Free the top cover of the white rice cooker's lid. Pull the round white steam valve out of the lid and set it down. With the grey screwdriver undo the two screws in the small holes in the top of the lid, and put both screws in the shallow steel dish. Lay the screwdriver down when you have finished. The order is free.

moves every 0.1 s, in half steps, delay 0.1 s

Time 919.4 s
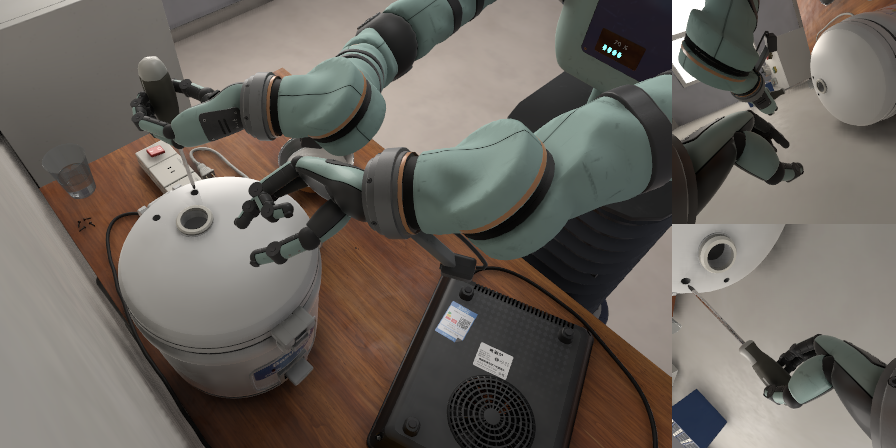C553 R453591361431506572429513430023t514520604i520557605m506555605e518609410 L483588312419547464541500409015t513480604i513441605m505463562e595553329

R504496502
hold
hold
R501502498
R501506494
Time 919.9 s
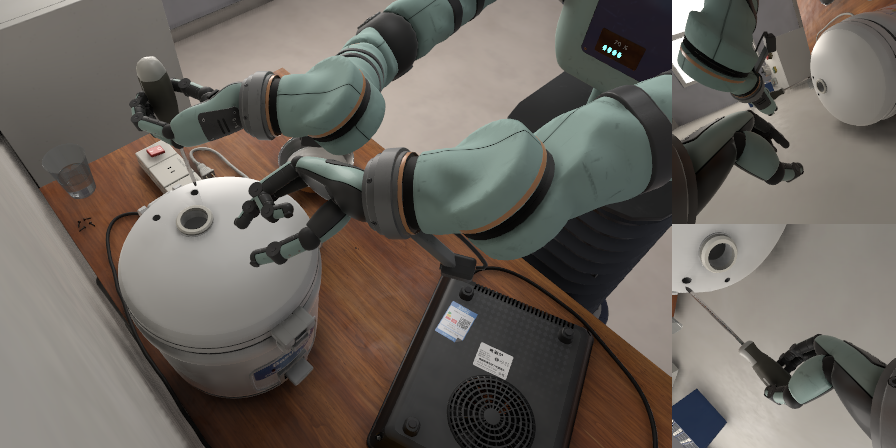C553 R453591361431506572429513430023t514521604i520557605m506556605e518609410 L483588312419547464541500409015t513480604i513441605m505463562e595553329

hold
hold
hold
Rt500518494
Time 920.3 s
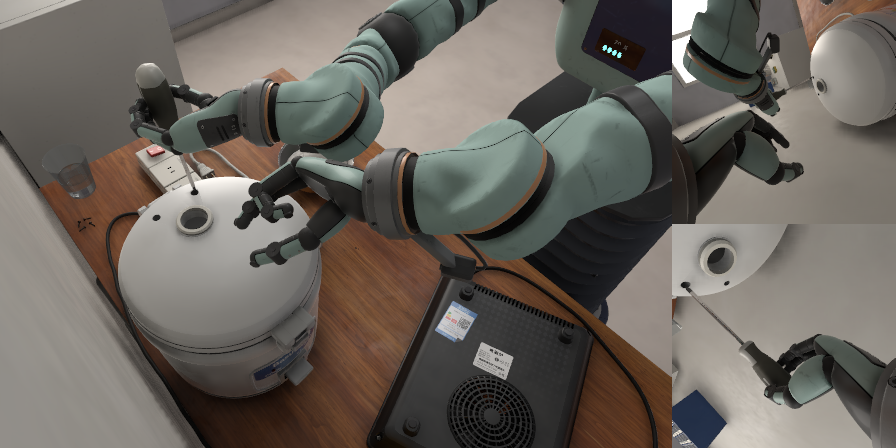C553 R452592359431506572429513431023t514521604i520557605m506556605e519608410 L483588312419547464541500409015t513480604i513441605m505463562e595554329

hold
hold
hold
R505500507496500503500
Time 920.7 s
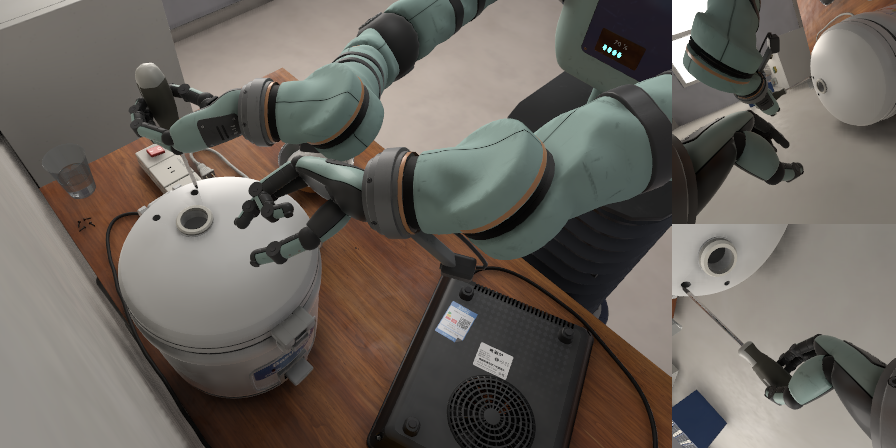C553 R452592360431506572429513430023t513521604i520557605m506556605e519609410 L483588312419547464541500409015t513480604i513441605m505463562e595553329

R508502511492500503500
R505502509495500502500
R503504504
hold
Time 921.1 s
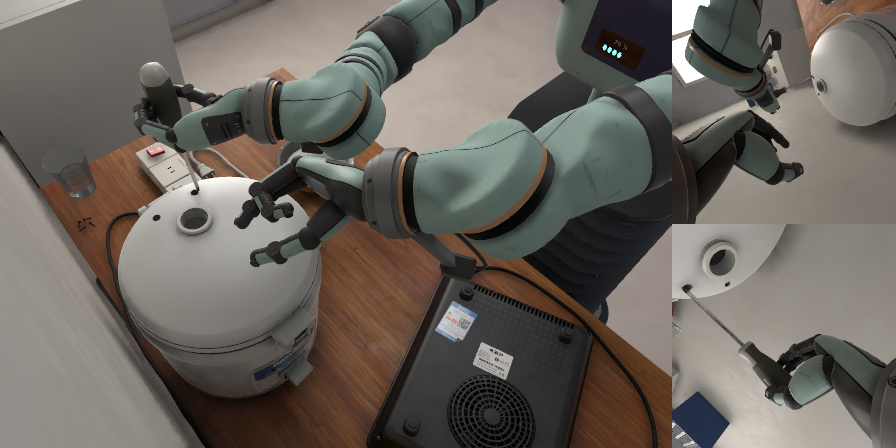C553 R453593361430508571429510430023t513521604i520557605m506556605e518611411 L483588312419547464541500409015t513480604i513441605m505463562e595553329

hold
hold
hold
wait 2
R501496503t502517495
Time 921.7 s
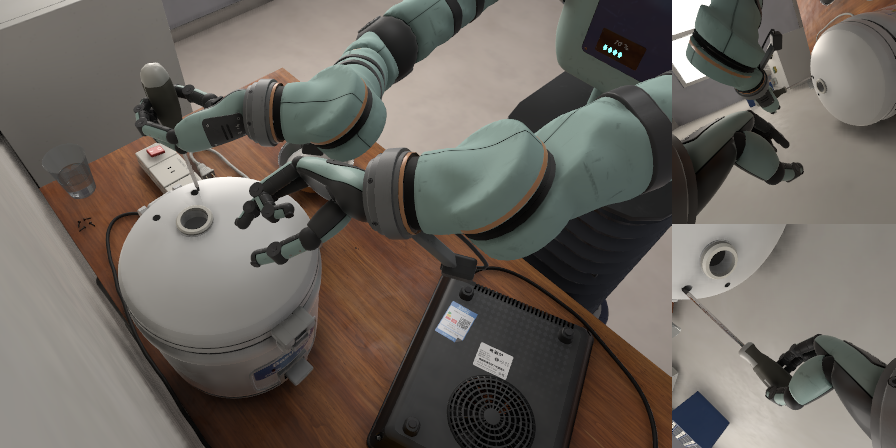C553 R453593361430508571429509430023t512521604i520557605m505556605e519611411 L483588312419547464541500409015t513480604i513441605m505463562e595554329

R501490503
R502488501t502516496i499492498m500493498
R504488502
hold
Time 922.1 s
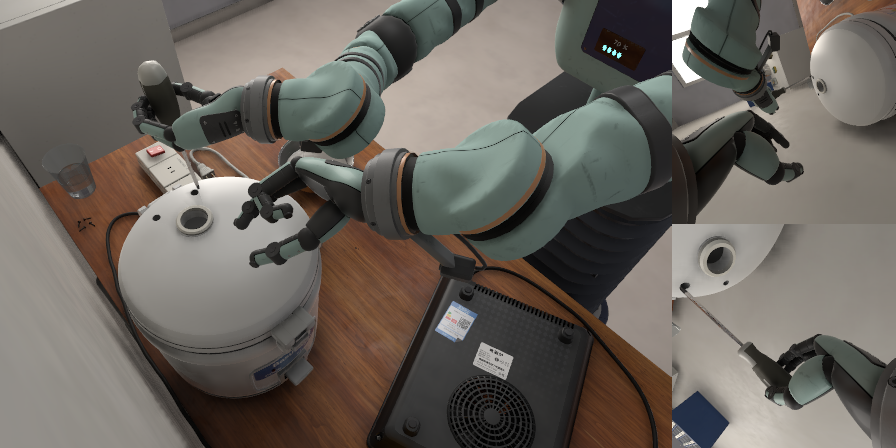C553 R453592361431508571429510430023t513520604i520557605m506556605e518610411 L483588312419547464541500409015t513480604i513441605m505463562e595554329

Rm499493497
hold
hold
hold
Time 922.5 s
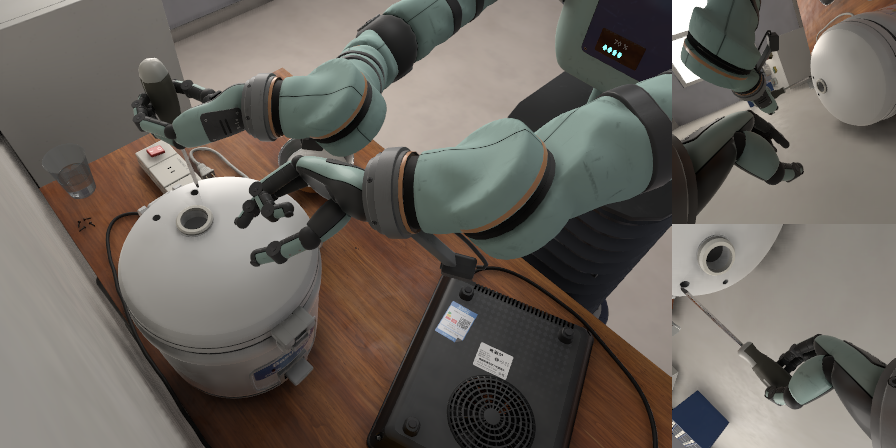C553 R453592361431508571429510430023t513520604i520557605m505556605e518610411 L483588312419547464541500409015t513480604i513441605m505463562e595553329

R504496502498500504500
R504496502497500507500
R504498502497500507500
R504498502497500505500
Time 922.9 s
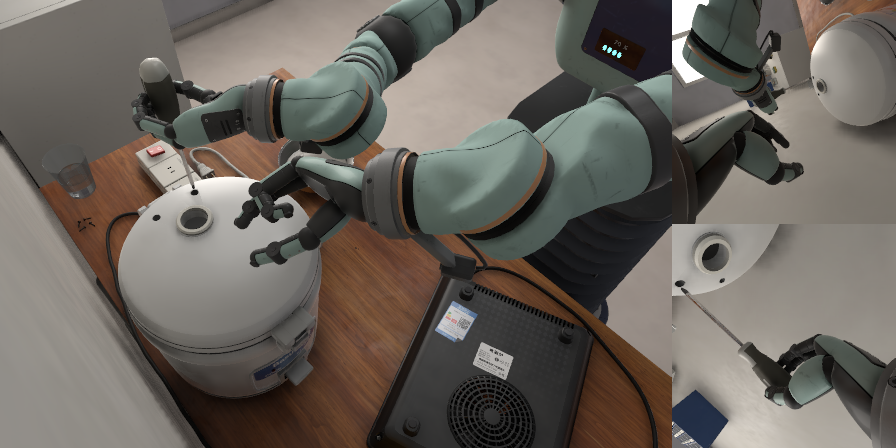C553 R453592361430507571429506430023t513520604i520557605m505556605e518610411 L483588312419547464541500409015t513480604i513441605m505463562e595554329

hold
hold
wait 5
R506496501
R509498500
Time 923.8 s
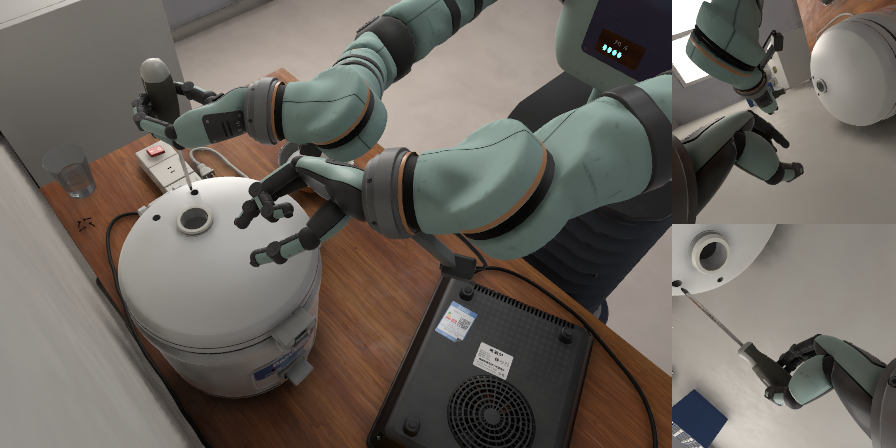C553 R453592361430506571429505430023t513520604i520557605m505556605e518611412 L483588312419547464541500409015t513480604i513441605m505463562e595553329

R506500501
R504502502
R504504502
R504504502
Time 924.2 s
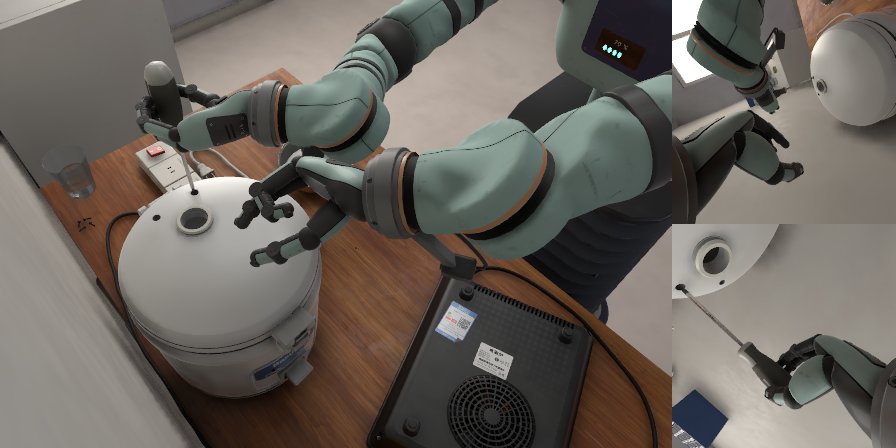C553 R454593361430506571429505430023t513520604i520557605m505556605e518612412 L483588312419547464541500409015t513480604i513441605m505463562e595553329

hold
hold
hold
R502504501
R498510499500502496500
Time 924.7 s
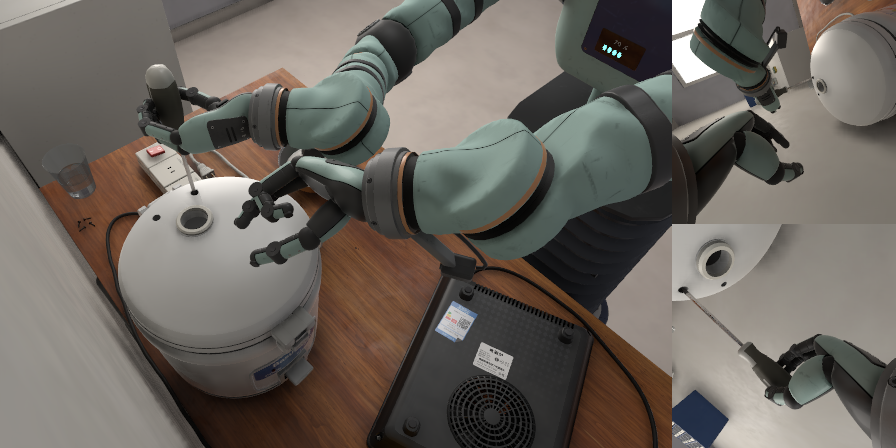C553 R454594361430506571429505430023t513520604i520557605m505556605e519612412 L483588312419547464541500409015t513480604i513441605m505463562e595553329

R494508495502506492500
R492502489505510494500
R491498487506512496500
R492498489504512497500
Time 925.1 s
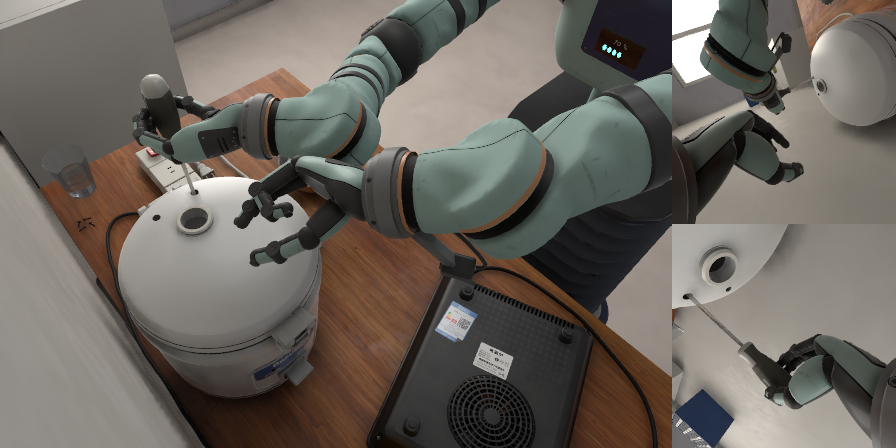C553 R452596359434507575426509434023t513520604i520557605m505556605e520609408 L483588312419547464541500409015t513480604i513441605m505463562e595554329

R496498494502508496500
R499498497501502498500t503515496
hold
hold
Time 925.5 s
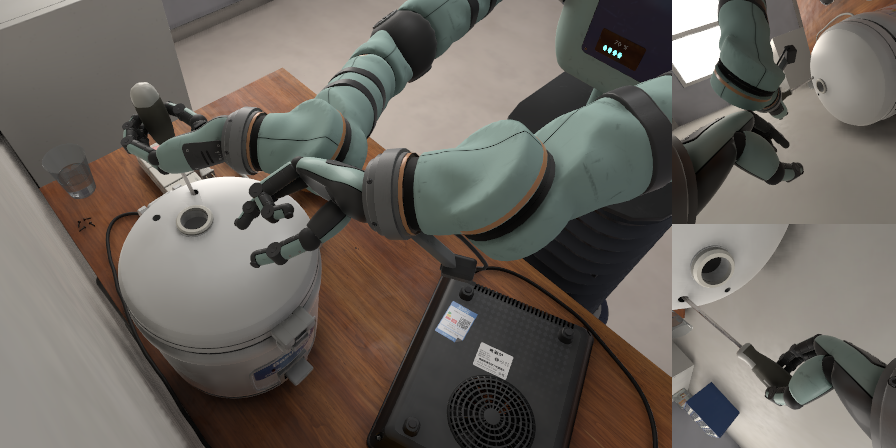C553 R450596357439507579422512439023t512520604i520556605m505556605e523603403 L483588312419547464541500409015t513480604i513441605m505463562e595553329

hold
hold
R502498501501498498500
R500502500
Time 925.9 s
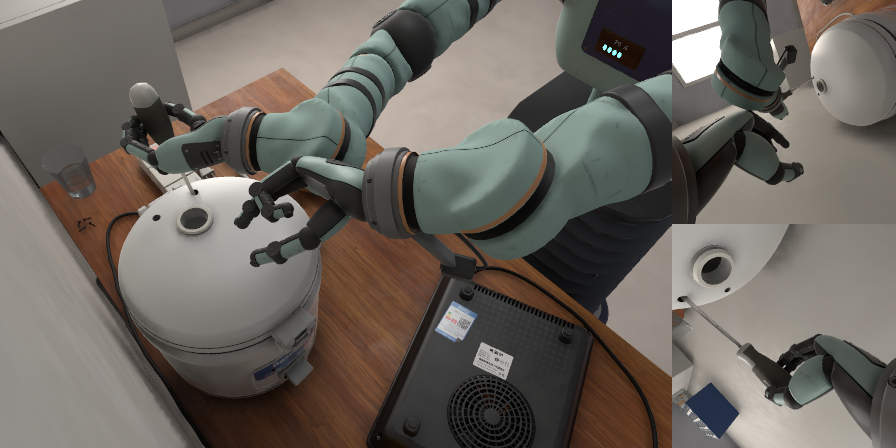C553 R450597357439507579422512438023t513520604i520556605m505556605e523603403 L483588312419547464541500409015t513480604i513441605m505463562e595553329

R500502500501500498500
R502502501
hold
hold
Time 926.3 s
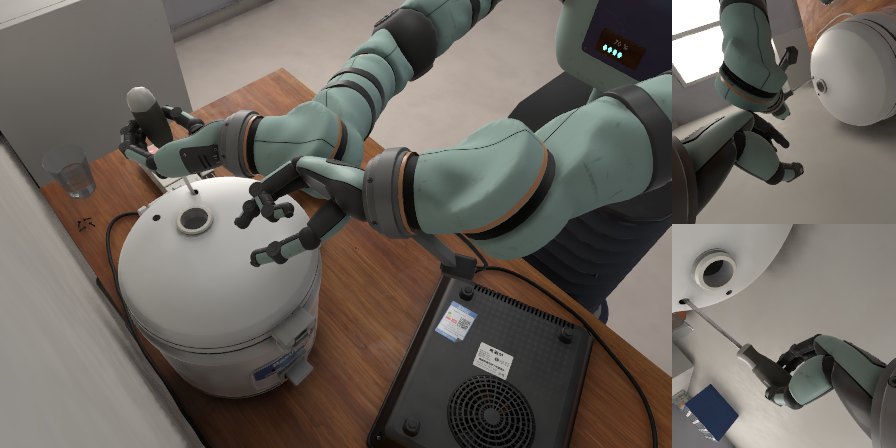C553 R449597357439507579423514438023t512520604i520556605m505556605e524602402 L483588312419547464541500409015t513480604i513441605m505463562e595553329

hold
R505500504499500502500
R507500508498498504500
R511500510496486503500
R510500511496472500500
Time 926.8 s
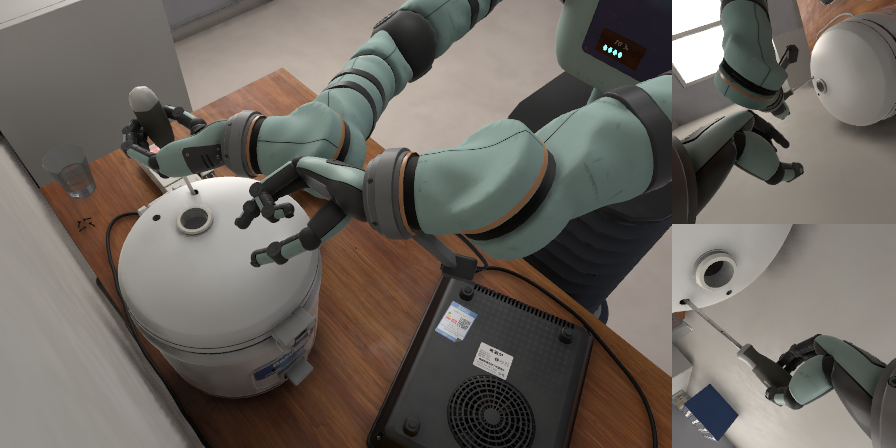C553 R450598357438507578423513438023t512520604i520556605m505556605e523604403 L483588312419547464541500409015t513480604i513441605m505463562e595554329

R509500513496466500500t505516496
R511500514497464501500
R509502513497464501500
R510502511496466500500
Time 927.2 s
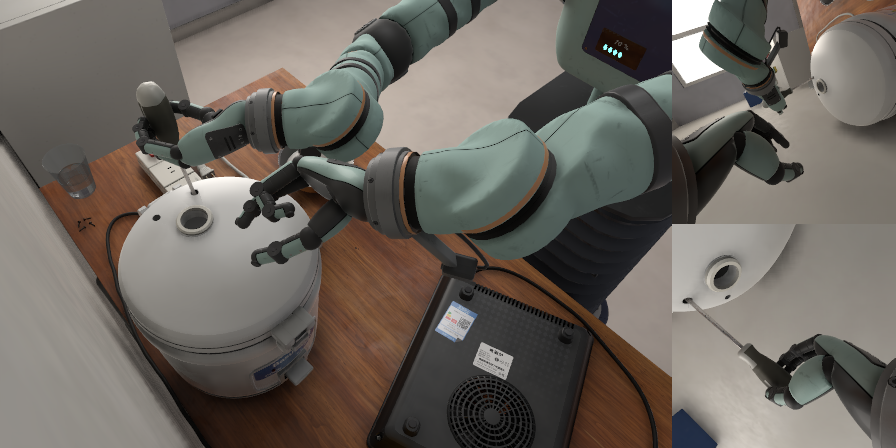C553 R452597359421508561440510420023t512520604i520557605m505556605e517615416 L483588312419547464541500409015t513480604i513441605m505463562e595554329

R510502511495466502500
R508502511496464503500
R507502512499464502500
R507502512497464501500
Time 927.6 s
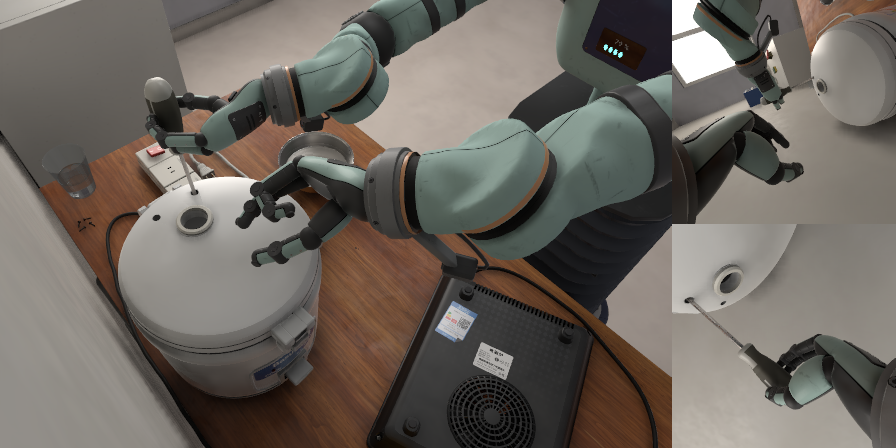C553 R453597360408508537463506407023t512520604i520557605m505556605e512620430 L483588312419547464541500409015t513480604i513441605m505463562e595554329

R506502510498464499500
R503502508500464500500
R501502507500462500500
R502502505501462498500
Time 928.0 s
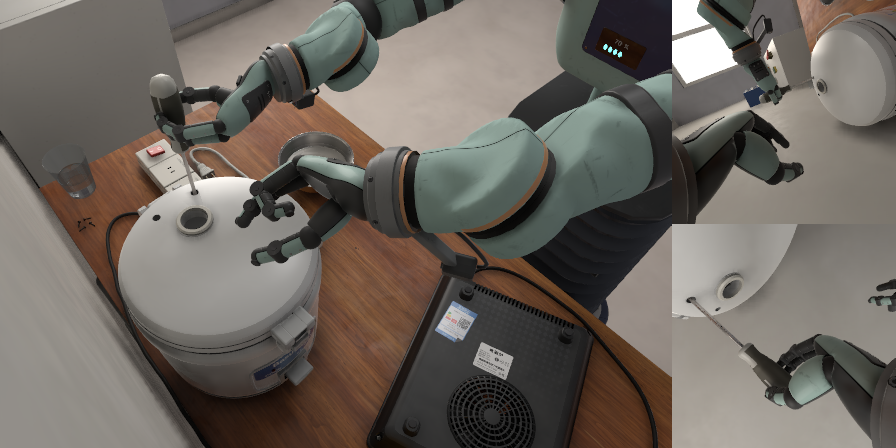C553 R454597361401508512489505401023t512520604i520557605m505556605e508620445 L483588312419547464541500409015t513480604i513441605m505463562e595554329

R501502507501464498500
R501502507500464500500
R502502505500462500500
R502502505501462498500
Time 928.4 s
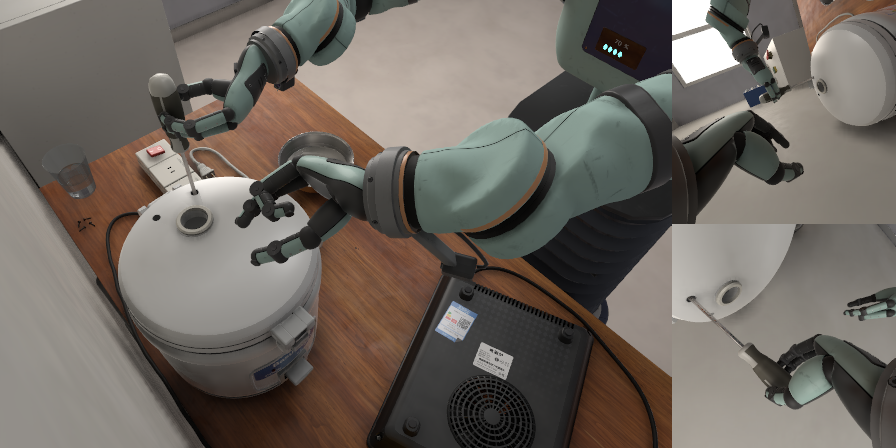C553 R454597362401508485516505401023t512520604i520557605m505556605e505615458 L483588312419547464541500409015t513480604i513441605m505463562e595554329

R501502507501462498500
R499500506501464498500
R500500504500478500500
R501502503
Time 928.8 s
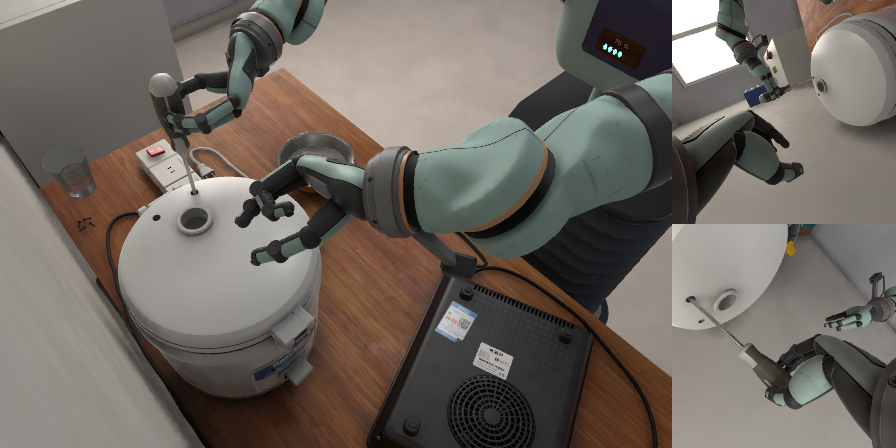C553 R454597362409508459542505409023t512520604i520557605m505556605e504604469 L483588312419547464541500409015t513480604i513441605m505463562e595554329

R503502499501498498500
hold
hold
R504502500
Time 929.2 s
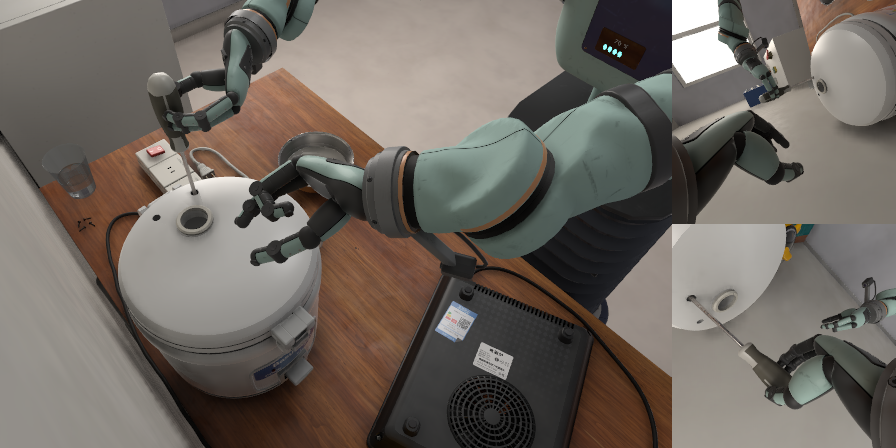C553 R454597362410508456544505410023t513520604i520557605m505556605e504603470 L483588312419547464541500409015t513480604i513441605m505463562e595554329

hold
Re501512494
Re503524490
R503500499
R503494499e499508493
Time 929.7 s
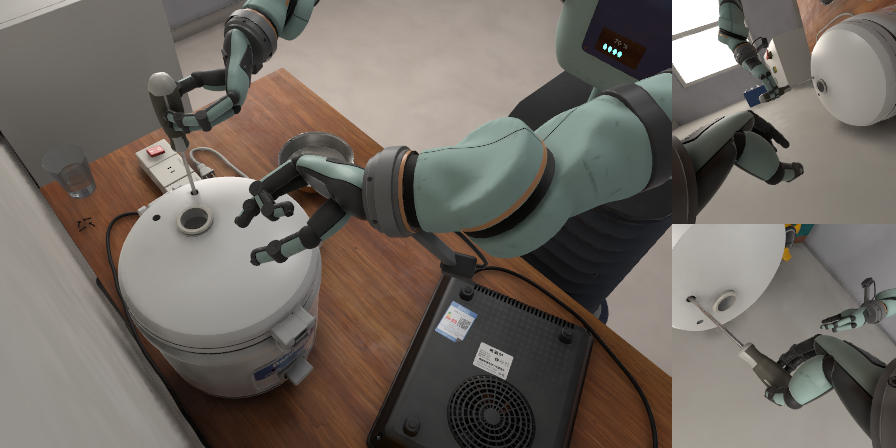C553 R454597362410508456544505410023t513520604i520557605m505556605e504605470 L483588312419547464541500409015t513480604i513441605m505463562e595554329

R504490495502506501500
R504492491503526499500
R502492486504548497500
R500494482505568498500
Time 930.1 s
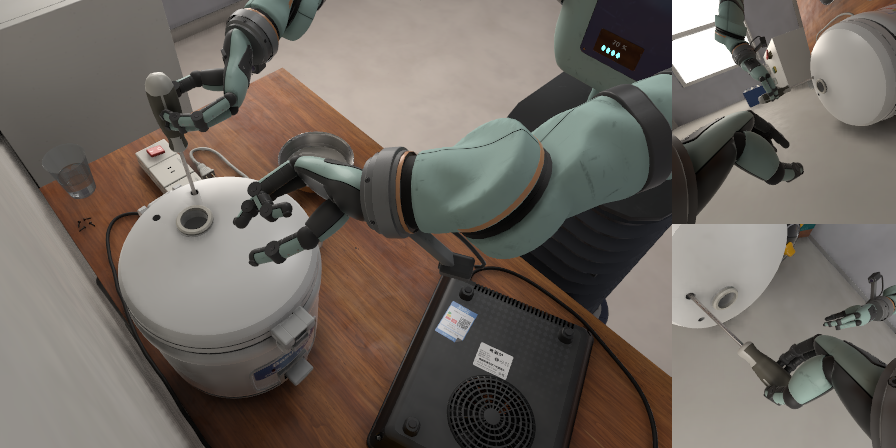C553 R453596362407510464536506407023t514520604i520557605m505556605e504610465 L483588312420547464541500409015t513480604i513441605m505463562e595554329

R499494479505580498500
R497494479504584500500
R494496480505584503500
R494496480505584503500
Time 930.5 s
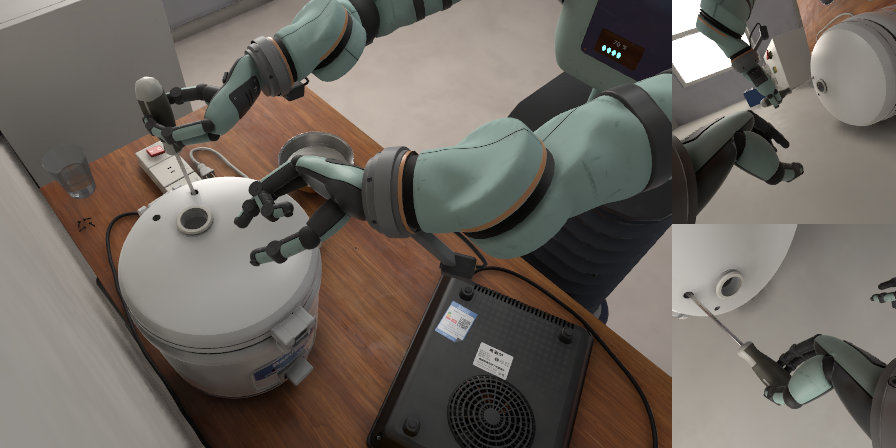C553 R451596359403512519482510402023t514520604i520557605m505556605e508618438 L483588312419547464541500409015t513480604i513441605m505463562e595554329

R496496480505580503500
R499496484507568503500
R501496489507552503500
R502494496504526502500
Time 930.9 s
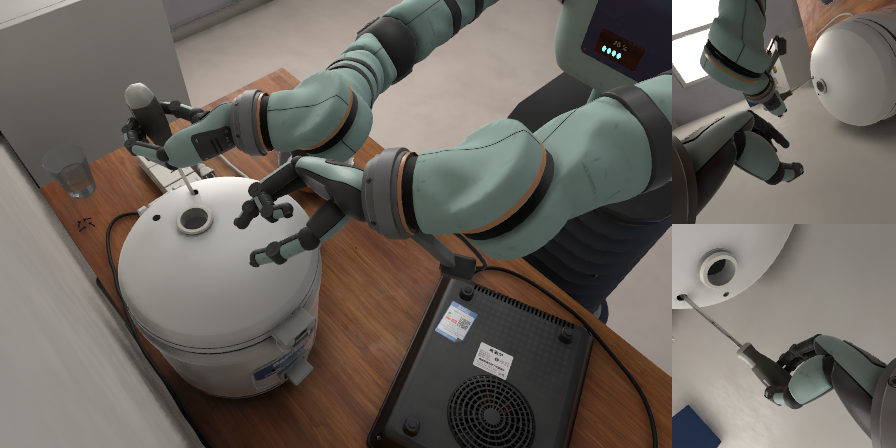C553 R449597357430508571431514429023t513520604i520556605m505556605e520609408 L483588312419547464541500409015t513480604i513441605m505463562e595554329

R503496499
R501502503
R502506505
hold
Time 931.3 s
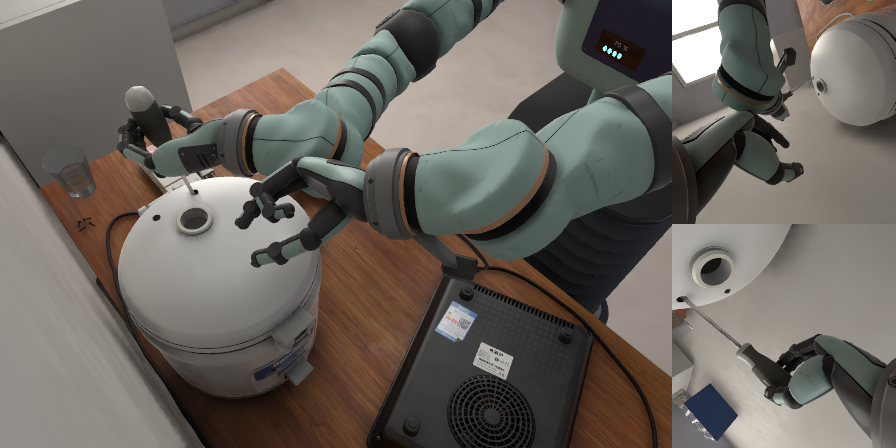C553 R449597356439507579423515438023t513520604i520556605m505556605e524602401 L483588312419547464541500409015t513480604i513441605m505463562e595553329

R504500502
hold
hold
hold
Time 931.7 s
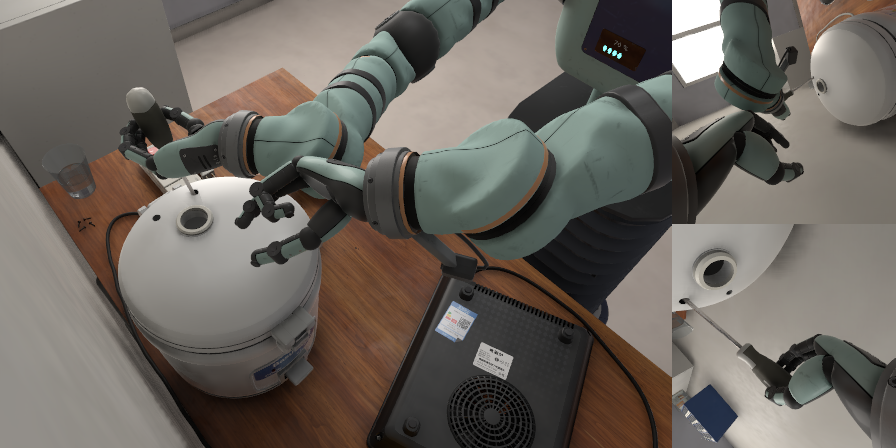C553 R449597356438507578423515438023t512520604i520556605m505556605e524603402 L483588312419547464541500409015t513480604i513441605m505463562e595554329

R505500504499500502500
R507500508496496503500
R511500510495482502500
R512500512496470500500
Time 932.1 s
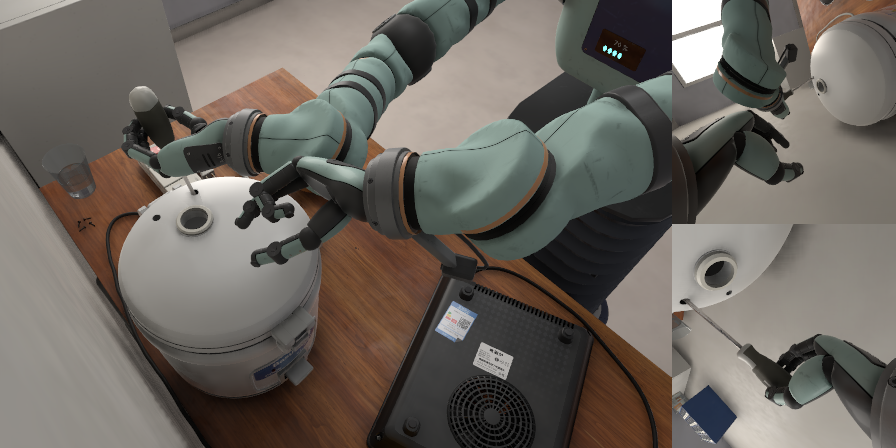C553 R450597357436507576425513435023t512520604i520556605m505556605e523605403 L483588312419547464541500409015t513480604i513441605m505463562e595554329

R511502514496466500500
R508502515495466502500
R509502513496466503500
R510502511497466501500
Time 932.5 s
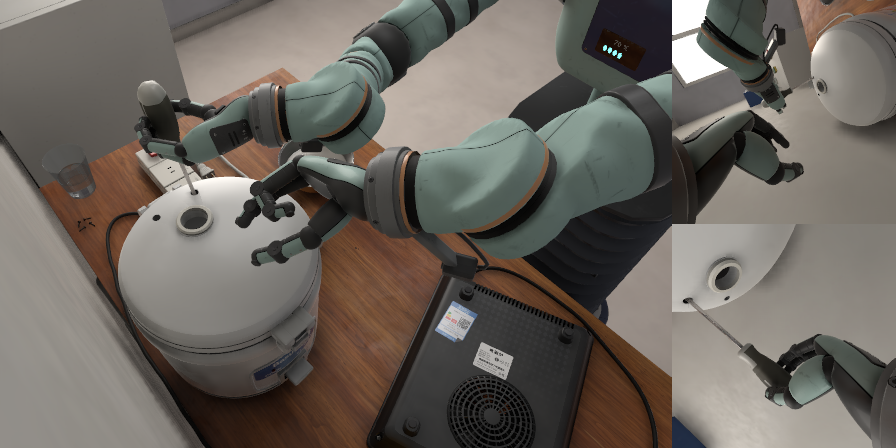C553 R452597359418509557444509418023t512520604i520557605m505556605e517616416 L483588312419547464541500409015t513480604i513441605m505463562e595554329

R508502511497464501500
R507504512496464503500
R508502515496464503500
R507502512497464501500
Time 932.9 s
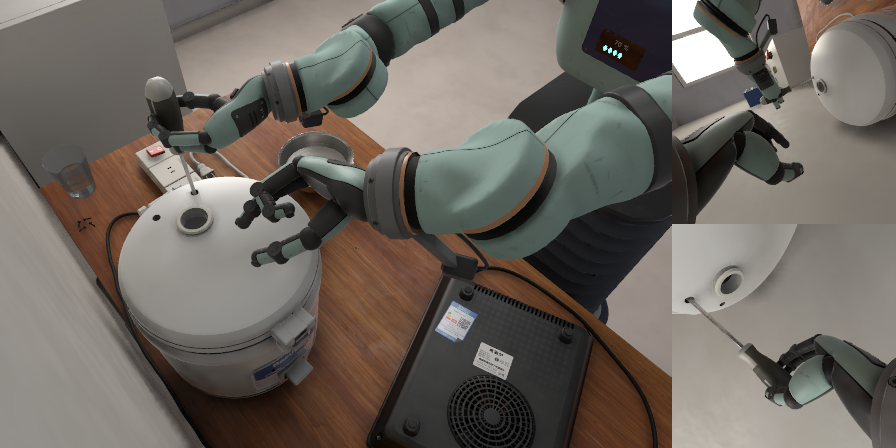C553 R453597360406508533468506406023t512520604i520557605m505556605e512622430 L483588312419547464541500409015t513480604i513441605m505463562e595554329

R504504511500464500500
R501504507500464500500
R502502505500464500500t506516496m500494498
R501502507501464498500
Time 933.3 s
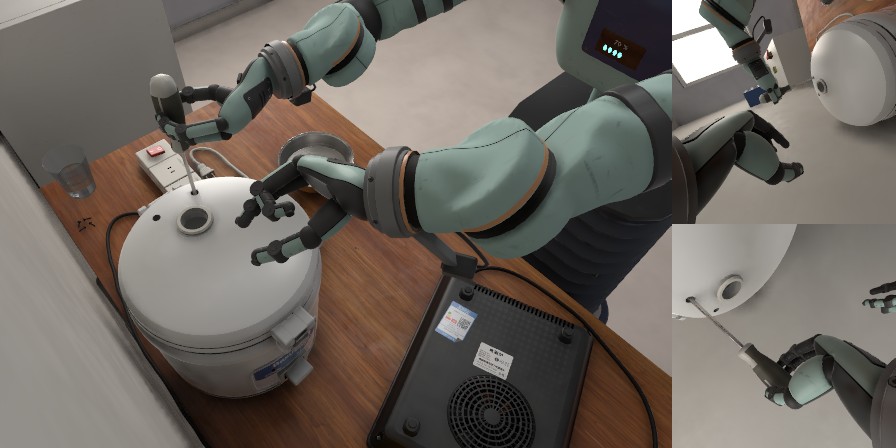C553 R454597361400507507494505400023t512520604i520557605m505556605e509622444 L483588312419547464541500409015t513480604i513441605m505463562e595554329

R501502507501462498500
R499502506501462498500
R499502506501464498500
R499502506500464500500
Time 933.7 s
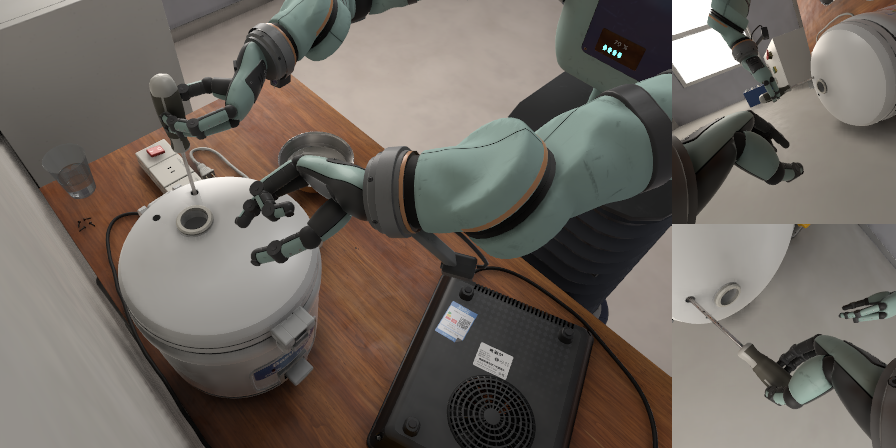C553 R454597362402508480521505402023t513520604i520557605m505556605e506616458 L483588312419547464541500409015t513480604i513441605m505463562e595554329

R499502506500462500500
R499502506501466498500
hold
R499502502501494498500
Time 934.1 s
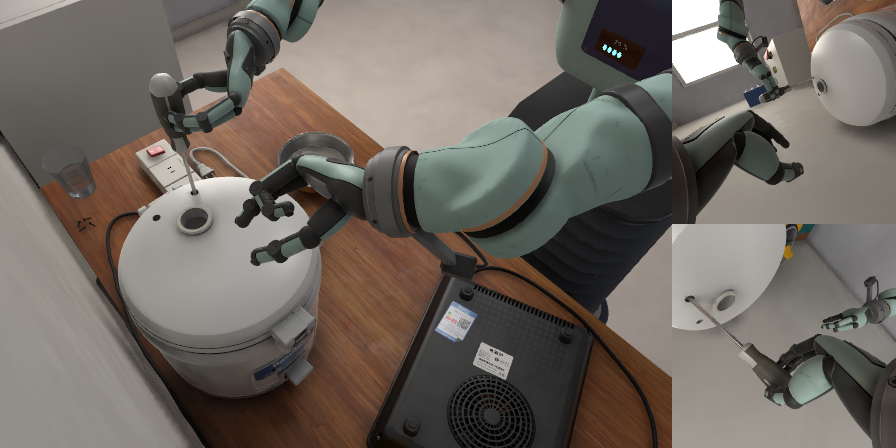C553 R454597362410508457543505410023t513520604i520557605m505556605e504606469 L483588312419547464541500409015t513480604i513441605m505463562e595554329

R503502499
hold
hold
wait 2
Re503522490
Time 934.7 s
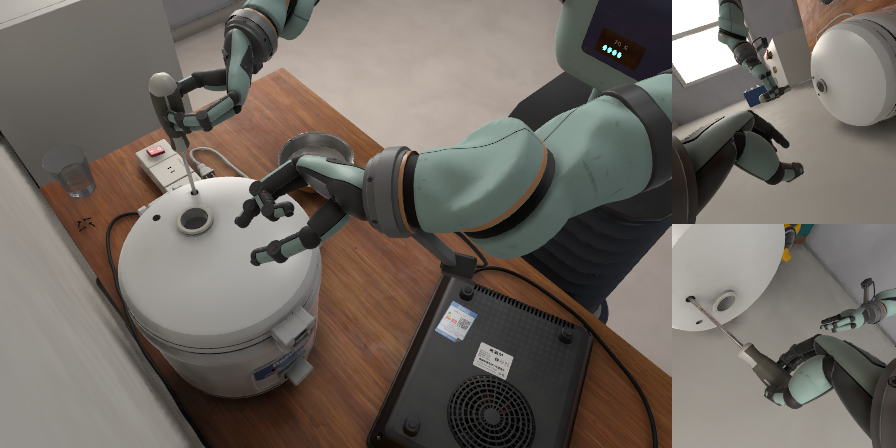C553 R454597362411508456545505411023t513520604i520557605m505556605e504604470 L483588312419547464541500409015t513480604i513441605m505463562e595554329

R503500499e504532487
R503496499t504515496i499491497
R503490499500502500500
R503490493503520499500
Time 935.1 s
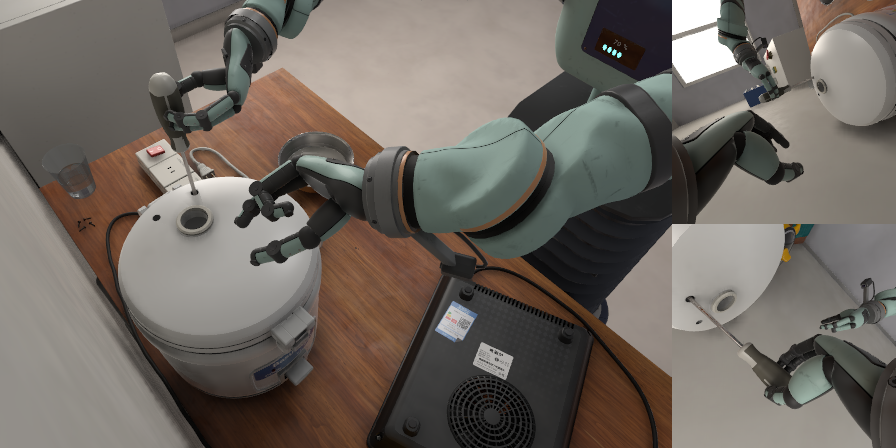C553 R454597362411509456545505411023t514520604i520557605m505556605e504608469 L483588312419547464541500409015t513480604i513441605m505463562e595554329

R502492487504542497500
R499494484505562498500
R497494479505578498500
R495494478504584500500
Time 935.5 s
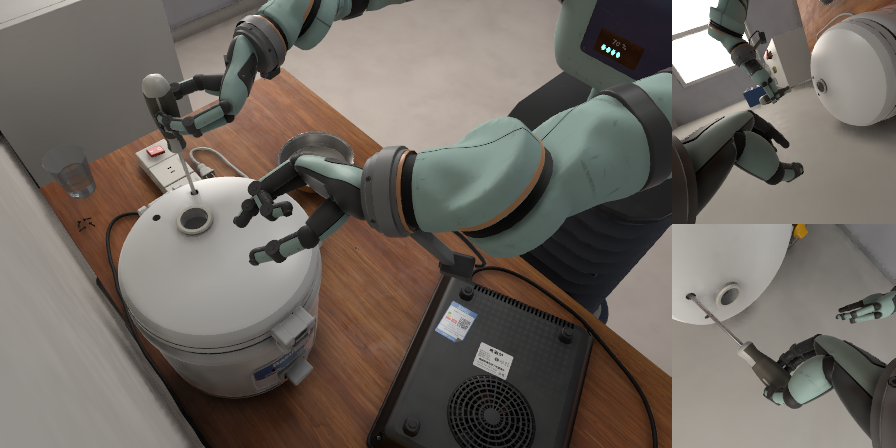C553 R452596361402511483518508402023t514520604i520556605m505556605e505616455 L483588312419547464541500409015t513480604i513441605m505463562e595554329

R497496479505586503500
R496496480505586503500
R496496480505582503500
R497496483507570503500t502516496
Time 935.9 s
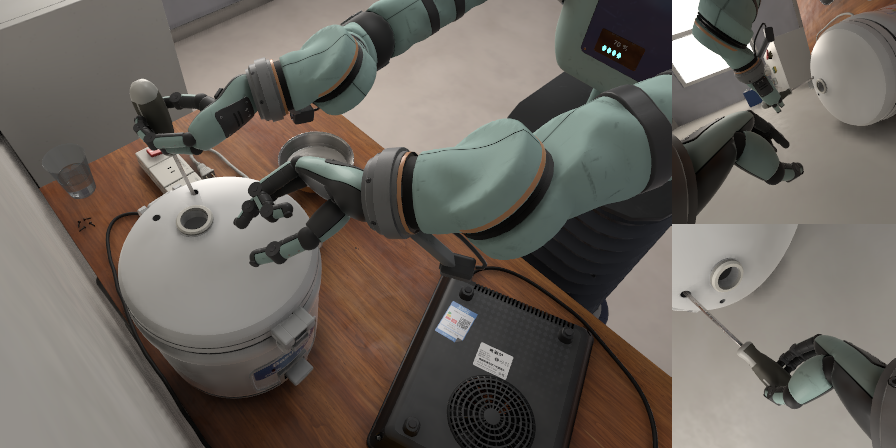C553 R450596359411511545456512411023t514520604i520556605m505556605e514618423 L483588312419547464541500409015t513480604i513441605m505463562e595554329

R498496486507558503500
R501496494504534502500
R503496499
R501500503500502500500
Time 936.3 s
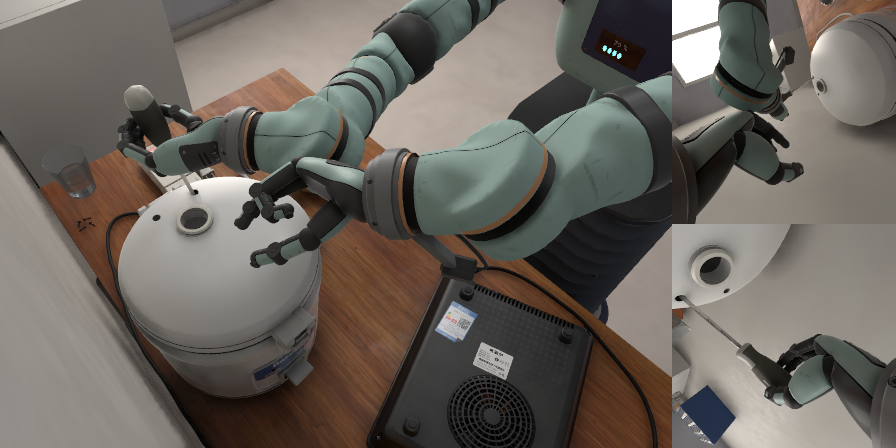C553 R449596356438506578423515438023t513520604i520556605m505556605e524603402 L483588312419547464541500409015t513480604i513441605m505463562e595553329

R502504505
R503504504
hold
hold
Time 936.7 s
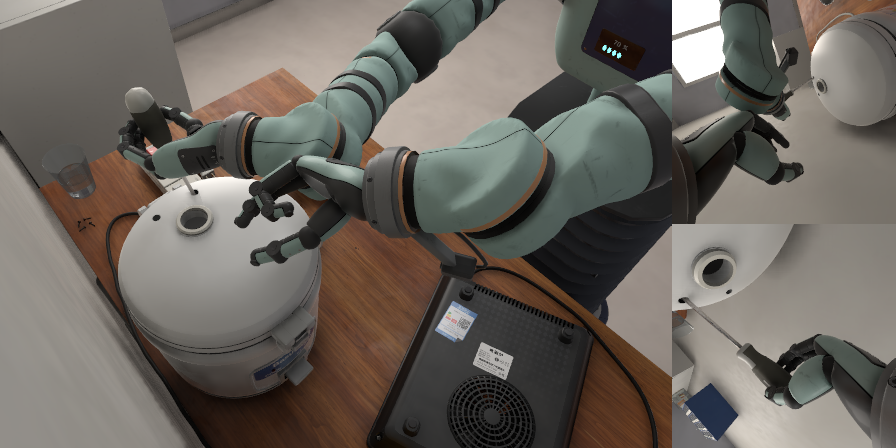C553 R449597356439506579422515439023t513520604i520556605m505556605e525602401 L483588312419547464541500409015t513480604i513441605m505463562e595554329

hold
hold
R505500507
R507500508496498503500
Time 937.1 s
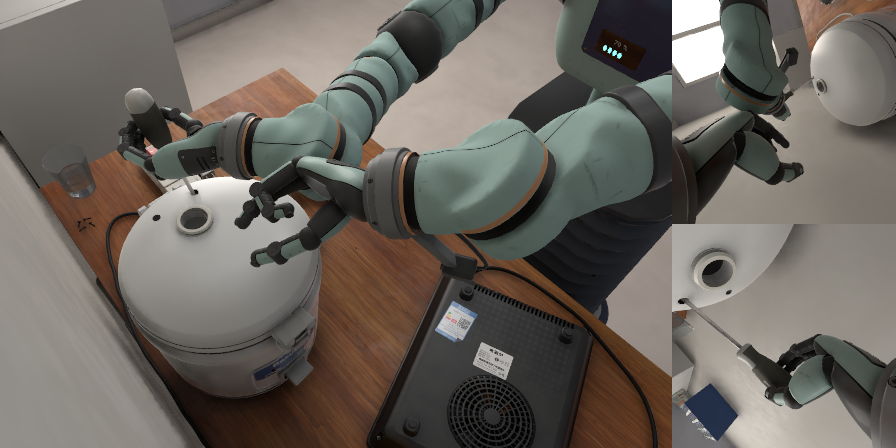C553 R449597356439506579422515439023t512520604i520556605m505556605e525602401 L483588312419547464541500409015t513480604i513441605m505463562e595554329

R509498509495486502500
R512500512496472500500
R511500514495466502500
R511500514495466502500
